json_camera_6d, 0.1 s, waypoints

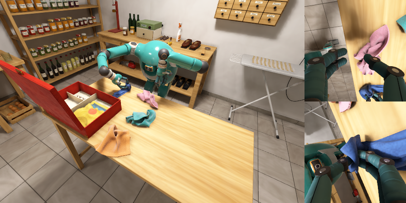R -214 -138 1211, 58 35 74, -65 75 15, 4, tips 0 -11 144, 12 10 145, -12 10 145. L 62 -124 1070, -5 77 64, -65 46 -61, 35, tips 0 27 145, 12 -25 147, -12 -26 147. Base. Camera 714, 5 -78 -63
{"right": {"position": [-0.214, -0.138, 1.211], "rotation": [0.496, 0.564, -0.660, -0.646, 0.748, 0.153], "gripper": 0.004, "thumb": [0.000, -0.011, 0.144], "index": [0.012, 0.010, 0.145], "middle": [-0.012, 0.010, 0.145]}, "left": {"position": [0.062, -0.124, 1.070], "rotation": [0.759, 0.444, -0.476, -0.649, 0.459, -0.607], "gripper": 0.035, "thumb": [0.000, 0.027, 0.145], "index": [0.012, -0.025, 0.147], "middle": [-0.012, -0.026, 0.147]}, "base": [0.000, 0.000, 0.000]}

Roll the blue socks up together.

{"right": {"position": [-0.217, -0.136, 1.209], "rotation": [0.511, 0.562, -0.650, -0.615, 0.767, 0.180], "gripper": 0.000, "thumb": [0.000, 0.006, 0.135], "index": [0.012, -0.002, 0.139], "middle": [-0.012, -0.003, 0.139]}, "left": {"position": [0.062, -0.124, 1.070], "rotation": [0.765, 0.441, -0.469, -0.642, 0.464, -0.611], "gripper": 0.035, "thumb": [0.000, 0.027, 0.145], "index": [0.012, -0.025, 0.147], "middle": [-0.012, -0.026, 0.147]}, "base": [0.001, 0.000, 0.000]}
